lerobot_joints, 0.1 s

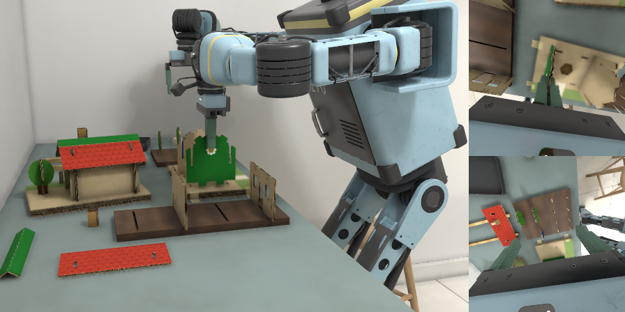R joints 106 67 -68 120 95 -105 -36, 415 -328 203, -2 0 -100, -100 1 2, 110. L joints 108 22 -87 107 84 -92 -96, 435 47 114, 0 0 -100, 0 -100 0, 3. Torso joints 428. Base. Camera 695 1144 361, -27 -93 -24, -96 28 1
{"right_j1.pos": 106.2, "right_j2.pos": 66.6, "right_j3.pos": -68.1, "right_j4.pos": 119.5, "right_j5.pos": 95.1, "right_j6.pos": -104.8, "right_j7.pos": -36.5, "right_grip.pos": 100, "left_j1.pos": 107.7, "left_j2.pos": 22.3, "left_j3.pos": -86.5, "left_j4.pos": 107.0, "left_j5.pos": 84.4, "left_j6.pos": -92.4, "left_j7.pos": -95.6, "left_grip.pos": 3, "t1.pos": 427.6, "forward.pos": 0.0, "left.pos": 0.0, "turn_left.pos": 0.0}

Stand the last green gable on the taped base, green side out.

{"right_j1.pos": 106.2, "right_j2.pos": 66.6, "right_j3.pos": -68.1, "right_j4.pos": 119.5, "right_j5.pos": 95.1, "right_j6.pos": -104.8, "right_j7.pos": -36.4, "right_grip.pos": 100, "left_j1.pos": 107.3, "left_j2.pos": 22.3, "left_j3.pos": -86.9, "left_j4.pos": 107.0, "left_j5.pos": 83.7, "left_j6.pos": -92.1, "left_j7.pos": -95.6, "left_grip.pos": 1, "t1.pos": 427.6, "forward.pos": -0.1, "left.pos": 0.2, "turn_left.pos": 0.0}
